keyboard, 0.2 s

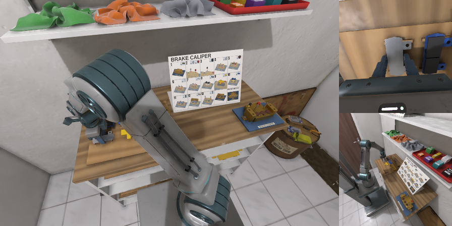R -320 585 359, 0 100 1, -24 -1 97, 38. Base. Head -15 49. Camera 610, 0 75 66, 100 0 0

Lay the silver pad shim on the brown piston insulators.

> x38
